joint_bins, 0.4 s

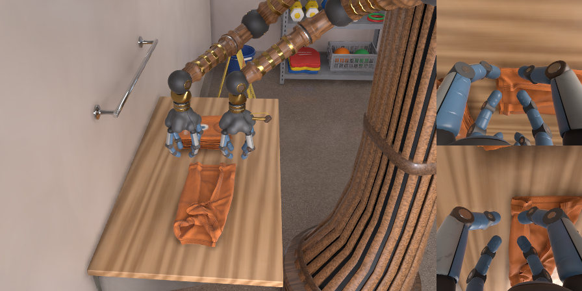R joints 45 45 -92 80 45 -82 -79, 666 -203 104, 0 0 -100, -47 88 0, 50, tips 0 -34 179, 34 0 179, 0 35 179, -35 0 179. L joints -90 67 119 87 -65 -62 -71, 478 -145 104, 0 0 -100, -48 88 0, 50, tips 0 35 179, 35 0 179, 0 -34 179, -34 0 178. Torso joints 618. Base. Camera 788 1174 1080, -14 -81 -57, -98 20 -3

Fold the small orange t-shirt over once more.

128 128 128 129 128 127 128 66 128 128 128 128 128 128 128 128 128 128 128 128 128 129 128 129 127 128 129 65 128 128 128 128 128 128 128 128 128 128 128 128 122 128 128 128
